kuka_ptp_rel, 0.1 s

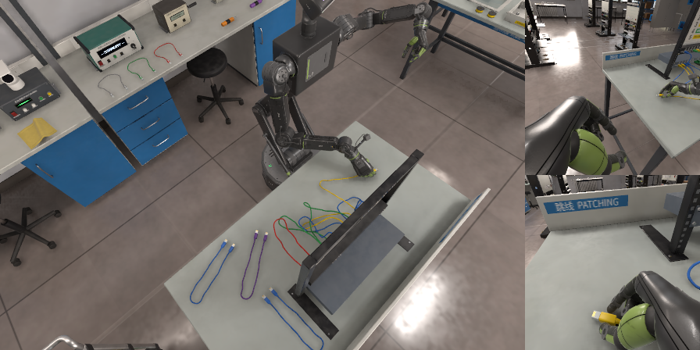R joints 21 13 -32 90 5 -52 75, 570 -53 17, 27 57 -78, 90 -43 -1, 7, tips 16 31 124, 15 62 126, 7 43 74, -10 41 66, -21 39 59. L joints -27 65 54 103 114 -86 5, 332 422 284, -11 -63 -77, -99 17 1, 14, tips 15 -26 124, 15 -67 126, 7 -44 74, -10 -40 66, -21 -39 60. Torso joints 449. Base. Camera 810 -914 1322, -40 29 -87, 67 74 -6

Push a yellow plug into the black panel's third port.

R: PTP_REL {A1 0.01, A2 -0.03, A3 -0.01, A4 -0.06, A5 -0.02, A6 0.03, A7 0.00}
R: GRIP(0.4)
R: SET_thumb({thumb_x 0.0, thumb_y 1.2, thumb_z 0.0})
L: GRIP(14.2)
